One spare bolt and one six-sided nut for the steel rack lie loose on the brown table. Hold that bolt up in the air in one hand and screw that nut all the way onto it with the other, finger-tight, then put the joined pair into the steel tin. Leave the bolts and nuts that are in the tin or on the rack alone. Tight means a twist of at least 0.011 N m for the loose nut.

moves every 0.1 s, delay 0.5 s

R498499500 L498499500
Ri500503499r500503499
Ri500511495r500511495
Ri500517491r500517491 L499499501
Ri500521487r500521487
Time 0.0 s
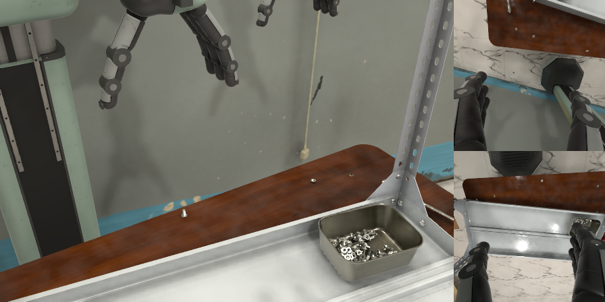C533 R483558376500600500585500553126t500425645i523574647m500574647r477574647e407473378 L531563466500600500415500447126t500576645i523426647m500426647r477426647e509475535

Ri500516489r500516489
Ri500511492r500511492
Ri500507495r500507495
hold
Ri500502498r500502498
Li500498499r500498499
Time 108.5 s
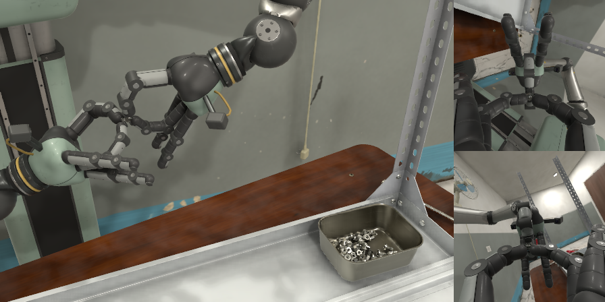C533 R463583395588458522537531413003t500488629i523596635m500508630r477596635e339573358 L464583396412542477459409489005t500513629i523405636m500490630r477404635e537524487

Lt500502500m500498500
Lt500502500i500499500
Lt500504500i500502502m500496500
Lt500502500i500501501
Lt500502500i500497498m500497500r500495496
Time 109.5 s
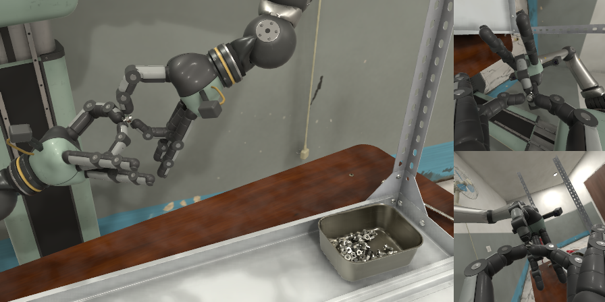C533 R463583395588458522537531413003t500488629i523596635m500508630r477596635e339573358 L464583396412542478458409493013t500516628i523405636m500485630r477406637e538523487

L499499500548476511500i500496496
L499499501549477511500i500497497r500499499
L498499501548477511500
L498499501548477511500
L499499501548477511500e500503498
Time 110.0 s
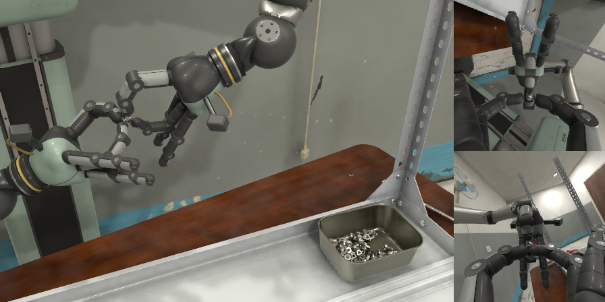C533 R463583395588458522537531413003t500488629i523596635m500508630r477596635e339573358 L464582396412542478477421443014t500517628i523401632m500485630r477398630e537525487

L499499500547477511500
L499499500547477511500
L499499501549476512500
L499499500549477512500
L499499500549477511500
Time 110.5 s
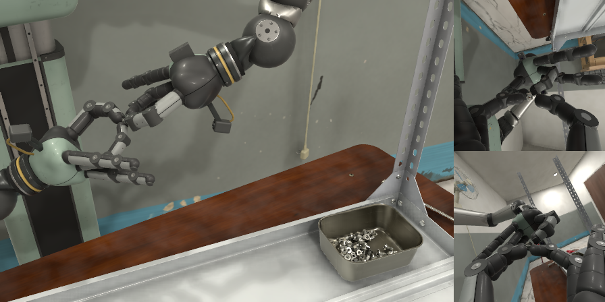C533 R463583395588458522537531413003t500488629i523596635m500508630r477596635e339573358 L463582396412542478525501403014t500517628i523398629m500485630r477397629e537528488

L499499500548477511500e500503498
L498499500548477511500
L499499500548477511500
L499499500548477511500
L499500501548477511500
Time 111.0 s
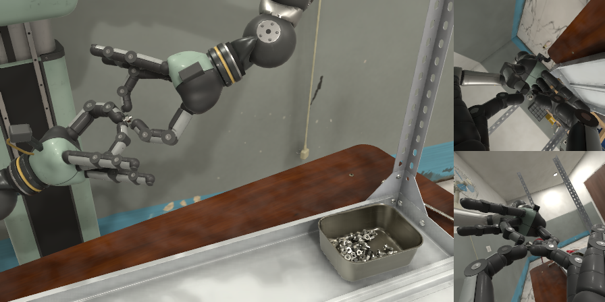C533 R463583395588458522537531413003t500488629i523596635m500508630r477596635e339573358 L464582396412542478548578460014t500517628i523398629m500485630r477397629e537532489

L499500500548477511500
L499499500546478511500e499504498
L498499501528486507500
L499499501509495502500
hold
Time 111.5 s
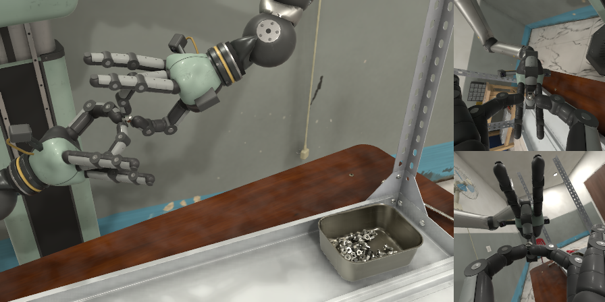C533 R463583395588458522537531413003t500488629i523596635m500508630r477596635e339573358 L464582396412543478520574565014t500517628i523398629m500485630r477397629e536535488

hold
Lt500499500m500501500
Lt500495500m500505500
hold
Lm500505500
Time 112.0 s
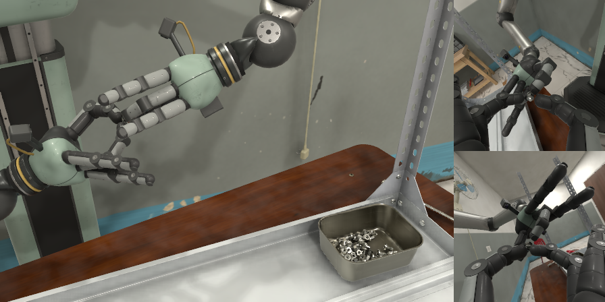C533 R463583395588458522537531413003t500488629i523596635m500508630r477596635e339573358 L464582395412542478501548588014t500517628i523398629m500485630r477397629e536536489

Lt500501500m500505500
Lt500502500m500505500
Lt500500499i500501501m500501499r500501501
Li500504503r500504503
L498500501497502499500t500497500i500505504m500501499
L498500501480510495500t500497500i500505504r500504503
L498499501461519491500r500504503
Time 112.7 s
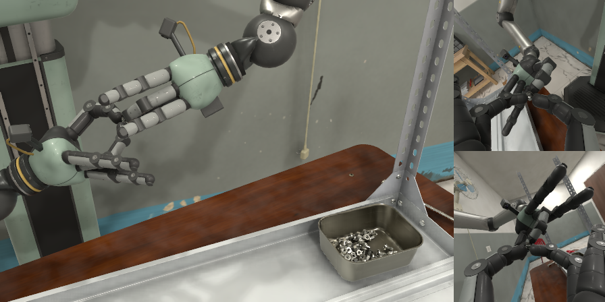C533 R463583395588458522537531413003t500488629i523596635m500508630r477596635e339573358 L464582395412542478501548588006t500514629i523398629m500491631r477397629e536536489

L498499501453522489500i500503502
L498499500452523489500
L498499501451524489500i500501501e501492497
L498500501452523489500
L498500501452523488500
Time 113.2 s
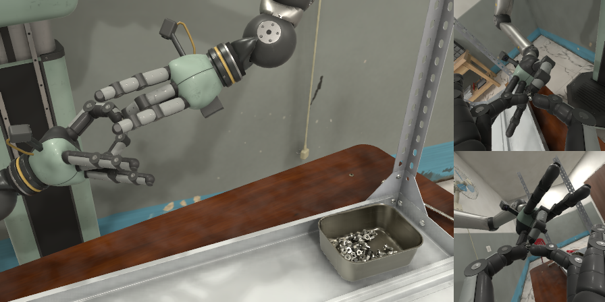C533 R463584395588458522537531413003t500488629i523596635m500508630r477596635e339573358 L464582396412542478518571568005t500513629i523403634m500491631r477402633e536535489

L498500501452523488500
L499500500452523489500
L499500500452523489500
L499500500451523488500e501492498
L498499500452523488500
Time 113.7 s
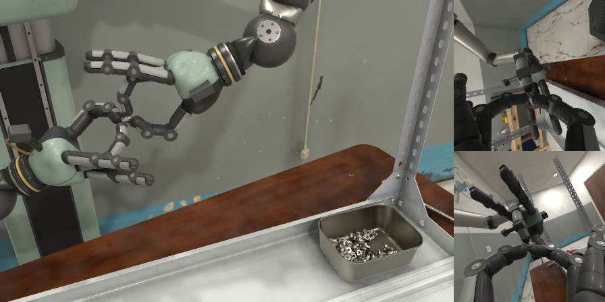C533 R463584395588458522537531413003t500488629i523596635m500508630r477596635e339573358 L463582396412542478547584473005t500513629i523405635m500491630r477404635e537532489

L498499500452523489500
L498500500451523489500
L499500500451523488500
L499500500452523488500e501491495
L498499500452523489500
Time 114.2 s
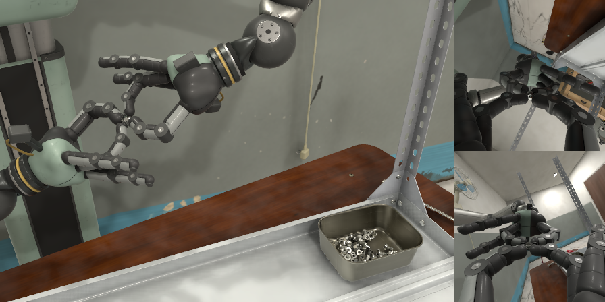C533 R463584395588458522537531413003t500488628i523596635m500508629r477596635e339573358 L463582396412543478530513406004t500513629i523405635m500491630r477404635e537529488

L498499500451524489500
L498500500452523489500
L498500500454522489500
L498499500471514493500
L498499500
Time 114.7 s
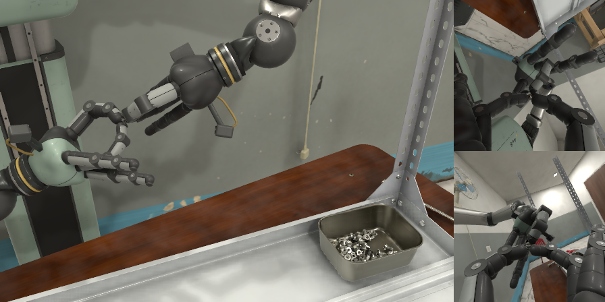C533 R463583395588458522537531413003t500488629i523596635m500508629r477596635e339572358 L464582396412542478488435425004t500512629i523405635m500490631r477404635e537525487

Lt500500499m500501500
Lt500501500m500499500
hold
Lt500502500m500499500
Lm500498500
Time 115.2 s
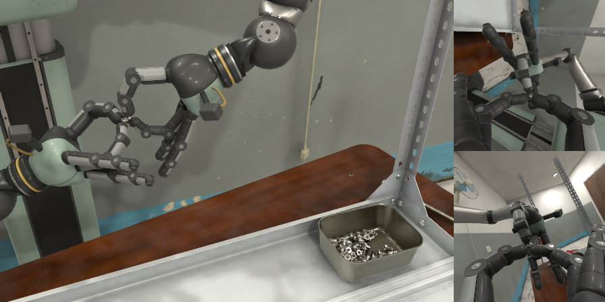C533 R463583395588458522537531413003t500488628i523596635m500508629r477596635e339572358 L464583396412542478458409493004t500512629i523405635m500490631r477404635e537524487

Lt500504500m500496500
Lt500503500m500496500
Li500499499m500496500r500499499
Li500496497m500498500r500496497
L499499501503498500500i500494496r500495496
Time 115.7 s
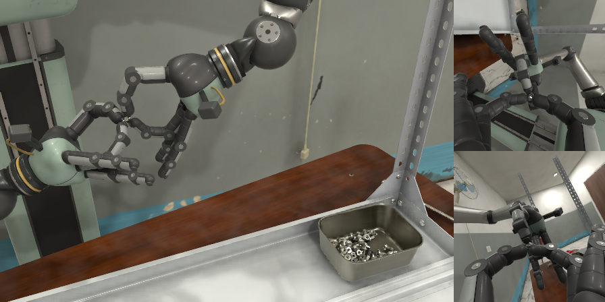C533 R463583395588458522537531413003t500488629i523596635m500508630r477596635e339572358 L463583395412542478458409493007t500514629i523405635m500489631r477404635e537524487

L499499501520490504500i500495496r500495496
L499499501539481509500i500497497r500496497
L499499501547478511500i500498498
L499499501548477512500i500497498e501504498
L499499501548476511500
